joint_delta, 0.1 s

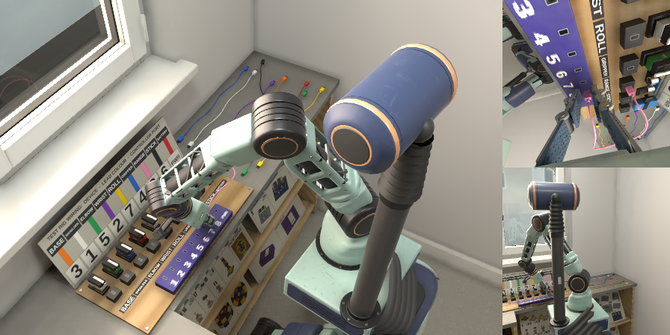R joints -60 28 -26 119 -19 53 132, 378 118 54, 7 -50 -86, 99 12 1, 20. Torso joints 214. Base. Camera -216 727 1187, 40 -54 -74, -81 -59 0

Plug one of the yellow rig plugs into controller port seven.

R499493499500499506498506 B500500500
